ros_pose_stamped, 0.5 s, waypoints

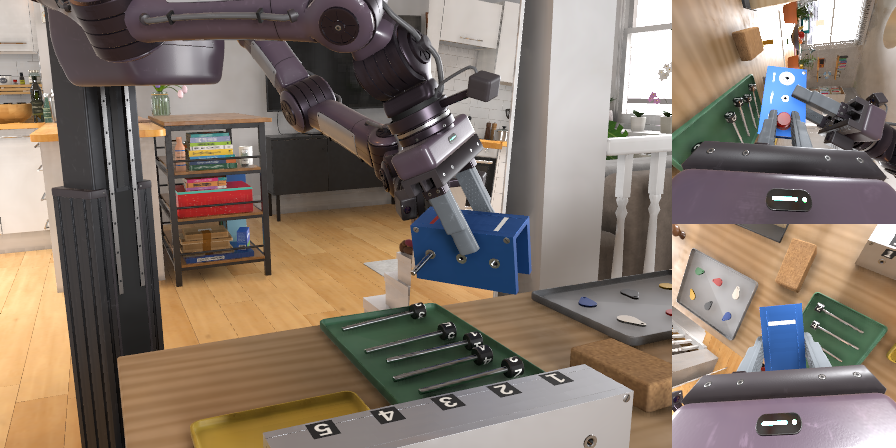R 737 -216 144, 41 20 -89, -9 -96 -26, 53. L 692 -163 132, 62 -76 -20, -1 -25 97, 19. Camera 935 -895 303, -48 85 -21, 88 48 -2
right_pose: {position: {x: 0.7366, y: -0.2156, z: 0.1438}, orientation: {x: -0.970, y: 0.072, z: -0.202, w: 0.117}}
right_gripper: {position: 0.0528}
left_pose: {position: {x: 0.6917, y: -0.1625, z: 0.1325}, orientation: {x: 0.748, y: 0.196, z: 0.260, w: 0.578}}
left_gripper: {position: 0.0185}

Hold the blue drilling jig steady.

right_pose: {position: {x: 0.7360, y: -0.2152, z: 0.1455}, orientation: {x: -0.970, y: 0.072, z: -0.201, w: 0.119}}
right_gripper: {position: 0.0428}
left_pose: {position: {x: 0.6912, y: -0.1634, z: 0.1330}, orientation: {x: 0.749, y: 0.196, z: 0.260, w: 0.578}}
left_gripper: {position: 0.0335}
